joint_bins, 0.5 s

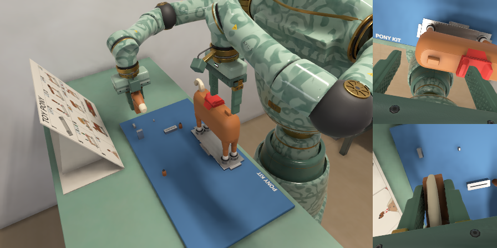R joints 90 37 -80 83 -136 114 99, 567 -221 127, 0 0 -100, -100 1 0, 26. L joints 101 23 -74 113 145 -132 -43, 406 61 245, 0 -1 -100, -2 -100 1, 87. Torso joints 283. Base. Camera 740 538 657, -32 -70 -64, -87 48 -8

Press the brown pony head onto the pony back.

146 106 134 168 128 160 173 37 127 197 134 138 140 117 78 255 128 128 128 128
